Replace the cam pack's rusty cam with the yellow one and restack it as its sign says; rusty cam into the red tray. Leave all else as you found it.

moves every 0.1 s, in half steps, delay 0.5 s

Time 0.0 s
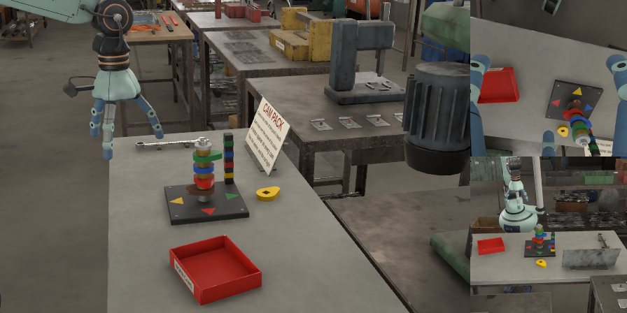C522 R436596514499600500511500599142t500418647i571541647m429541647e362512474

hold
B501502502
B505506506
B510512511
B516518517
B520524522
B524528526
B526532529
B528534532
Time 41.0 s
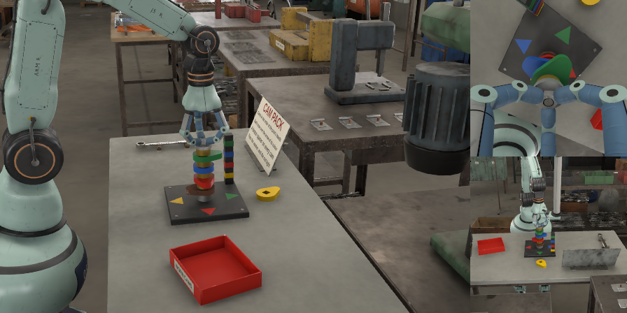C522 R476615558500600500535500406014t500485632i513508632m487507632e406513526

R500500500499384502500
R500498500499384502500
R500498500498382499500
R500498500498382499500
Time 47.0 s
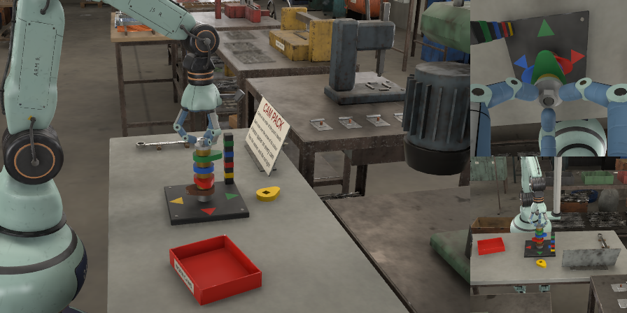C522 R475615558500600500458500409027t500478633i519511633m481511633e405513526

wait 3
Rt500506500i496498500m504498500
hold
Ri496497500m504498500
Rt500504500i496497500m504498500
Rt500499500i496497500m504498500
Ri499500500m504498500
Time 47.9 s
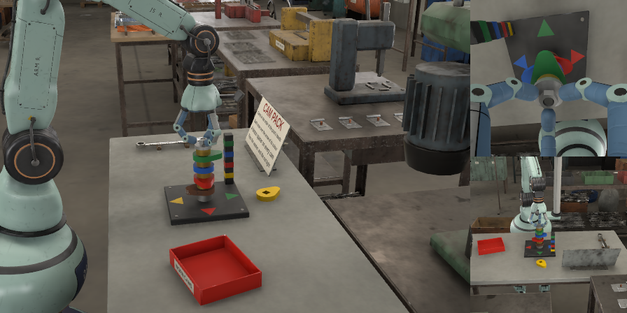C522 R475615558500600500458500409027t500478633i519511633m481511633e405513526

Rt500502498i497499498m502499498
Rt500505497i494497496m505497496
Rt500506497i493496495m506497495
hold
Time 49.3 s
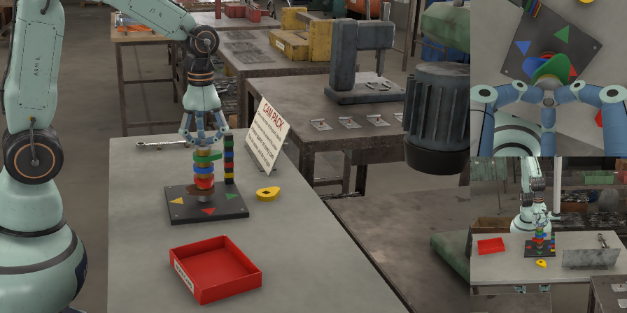C522 R475615558500600500529500404015t500485632i513508632m487507632e405513526

R500498500498390499500
R500498500498392499500
R500498500500392500500
R500498500499392502500
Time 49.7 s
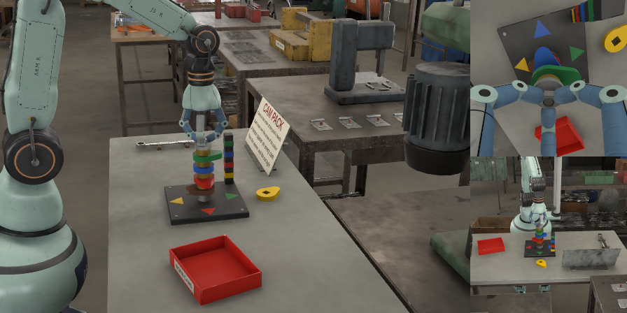C522 R475615558500600500590500456014t500485632i513508632m487507632e405513526

R500498500497390501500
R500498500500390500500
R500498500500392500500
R500500500500390500500
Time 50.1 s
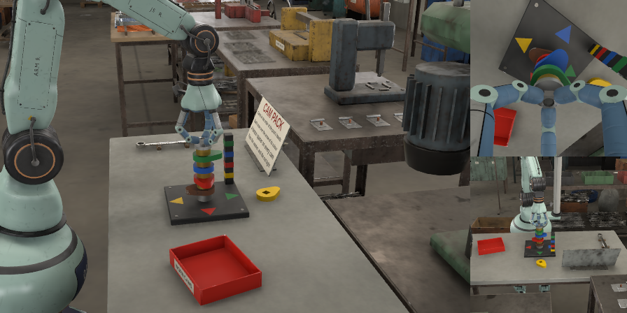C522 R475615558500600500594500535014t500485632i513508632m487507632e405513526

R500500500498392499500
R500498500498392499500
R500498500497392501500
R500498500499392502500
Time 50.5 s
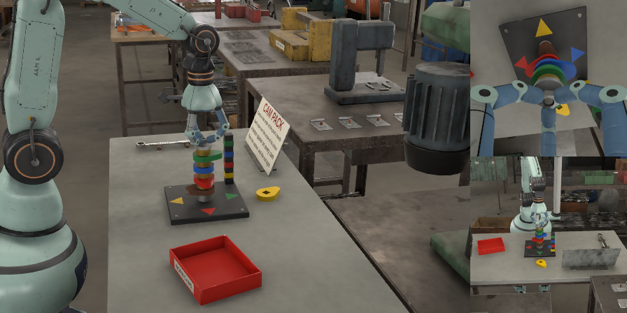C522 R476615558500600500539500592014t500485632i513508632m487507632e405513526

R500498500500414500500
R498494499500458500500
R498484499
R500472500
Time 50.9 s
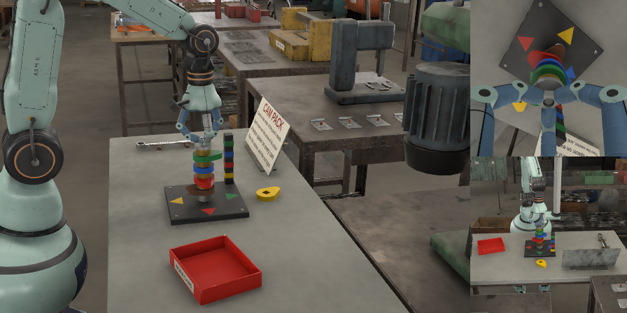C522 R476615558500600500460500592014t500485632i513508632m487508632e405513526

R500470500500500500500
R500476500
R500486500i491496495
R500494500
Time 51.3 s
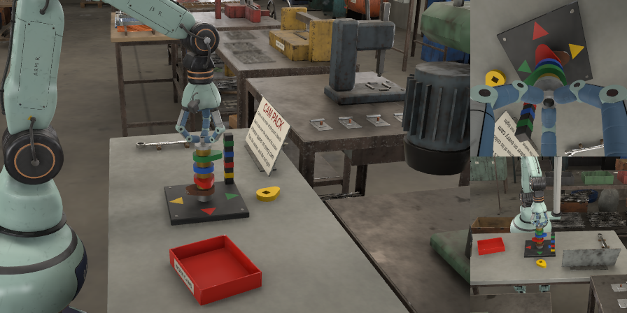C522 R475614558500600500422500562014t500485632i513508632m487508632e405513525

R500498500
hold
Rt500504497i492497495m507497495
R499498506500502500500t500503498i494498496m506498496
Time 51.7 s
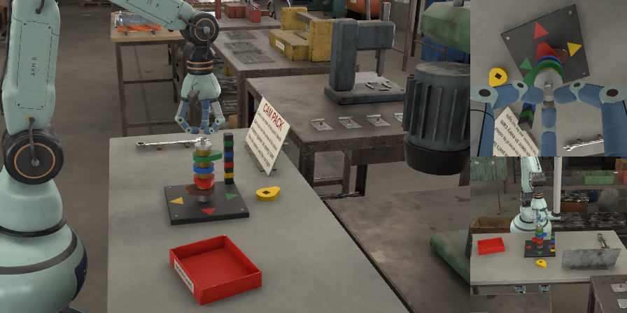C522 R475608558500600500422500562014t500485632i513508632m487508632e403512524

R495498516500506500500
R487500534500512500500
R477502556500520500500
R471514571500528500500
R467536580502530501500
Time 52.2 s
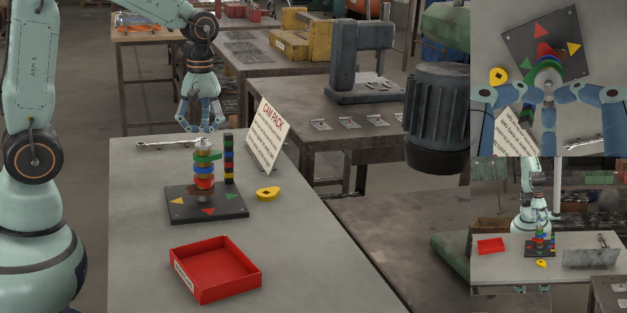C522 R475608558500600500422500562014t500485632i513508632m487508632e402512524

R468556579502528501500t500504498i492496496m507497496
R472570572503526499500t500505497i491496495m508496495
R476580562503524499500m509496494
R478586554502522501500
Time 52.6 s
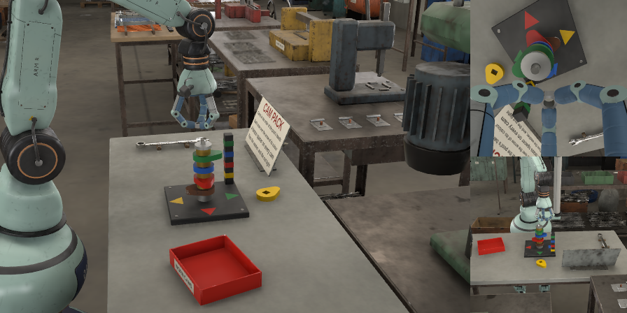C522 R472608567500600499430500571015t500485632i513508632m487508632e403512525

R481590549502520501500
R483594546502516501500
R484590539503514499500
R484588535501514498500
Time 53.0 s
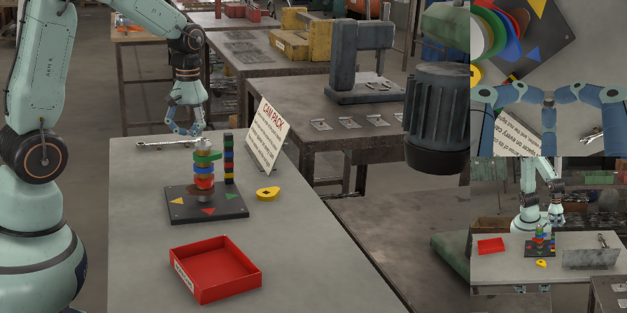C522 R465620583500600500446501584014t500485632i513508632m487508632e410514530

R489574524500510500500
R496556511
R499536502
R500522500t500503499i494497497m506498497
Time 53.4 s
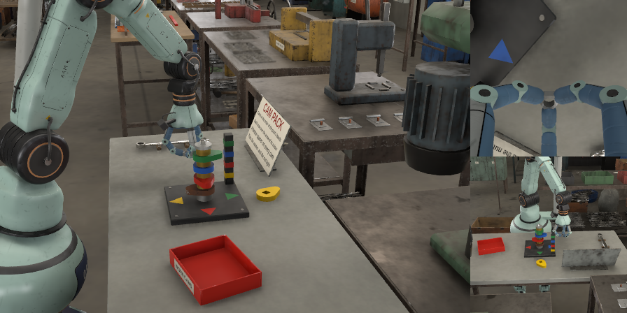C522 R461640593500600500458500591014t500485632i513508632m487508632e420519541

R500512500
hold
R500502500i493497496
hold
